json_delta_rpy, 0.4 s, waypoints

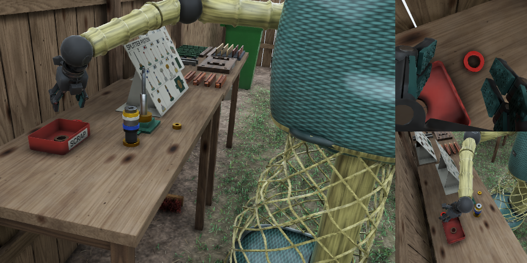R 775 381 906, 50 -27 -82, -48 -87 0, 70. Base. Camera -53 1209 1304, 36 -84 -40, -91 -42 6

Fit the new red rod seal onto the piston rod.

{"arm": {"position": {"x": 22.1, "y": -55.9, "z": -41.8}, "rotation": {"roll": 1.8, "pitch": 3.7, "yaw": -25.4}}, "base": {"forward": 0.1, "left": 0.0, "turn_left": 0.0}}
